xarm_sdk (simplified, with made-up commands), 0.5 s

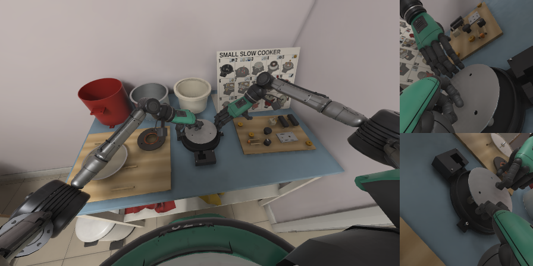R 490 -242 45, 4 -7 -100, -15 99 -8, 96, tips 15 -36 106, 21 130 107, 4 130 108, -13 131 105, -31 125 84. L 470 -33 49, 6 -12 -99, -16 98 -12, 27, tips 18 -18 106, 16 -75 107, 6 -44 74, -10 -40 66, -21 -39 59. Base. Head -9 48. Camera 103 -12 512, 61 -10 -79, -16 -99 1
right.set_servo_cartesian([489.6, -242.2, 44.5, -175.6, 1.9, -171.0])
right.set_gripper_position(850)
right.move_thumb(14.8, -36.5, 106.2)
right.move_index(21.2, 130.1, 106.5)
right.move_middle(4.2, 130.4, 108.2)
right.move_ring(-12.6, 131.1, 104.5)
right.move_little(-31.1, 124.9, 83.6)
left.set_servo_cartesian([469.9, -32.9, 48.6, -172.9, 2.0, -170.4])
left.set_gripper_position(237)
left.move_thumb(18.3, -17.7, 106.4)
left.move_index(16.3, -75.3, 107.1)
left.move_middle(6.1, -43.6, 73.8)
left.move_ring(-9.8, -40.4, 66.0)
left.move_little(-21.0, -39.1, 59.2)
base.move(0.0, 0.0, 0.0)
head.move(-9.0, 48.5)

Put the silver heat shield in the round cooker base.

right.set_servo_cartesian([487.3, -235.5, 33.4, -176.1, 2.0, -171.0])
right.move_thumb(14.8, -36.3, 106.0)
right.move_index(21.2, 130.4, 106.3)
right.move_middle(3.1, 148.4, 95.2)
right.move_ring(-12.4, 131.2, 104.5)
right.move_little(-30.5, 124.2, 84.4)
left.set_servo_cartesian([469.1, -39.2, 36.9, -172.4, 1.7, -170.8])
left.set_gripper_position(103)
left.move_thumb(17.7, -21.4, 102.6)
left.move_index(15.9, -75.2, 107.0)
left.move_middle(6.1, -43.5, 73.7)
left.move_ring(-9.9, -40.6, 66.1)
left.move_little(-20.7, -39.1, 59.1)
base.move(0.1, 0.0, 0.0)
